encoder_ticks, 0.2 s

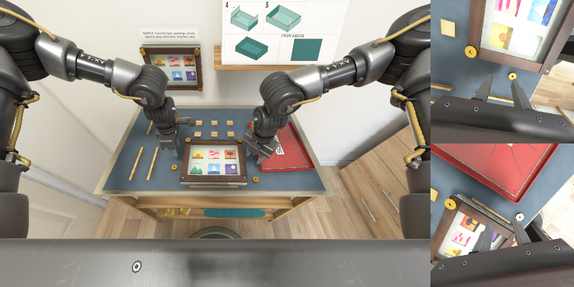R joints 108 20 -117 123 -64 4 52, 428 -153 110, 0 0 -100, -67 -74 0, 40. L joints 111 20 -122 115 -60 7 -88, 467 165 110, 0 0 -100, -100 -2 0, 40. Torso joints 708. Base. Head 0 53. Camera 124 0 596, 61 0 -79, 0 -100 0
3281,2278,722,3449,1315,2094,2641,40,3306,2280,662,3362,1364,2132,1052,40,708,0,0,2048,2049,2647

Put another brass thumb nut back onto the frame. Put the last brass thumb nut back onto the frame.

3280,2287,705,3532,1329,2046,2362,40,3295,2304,664,3421,1358,2093,1213,40,706,0,0,2048,2049,2647
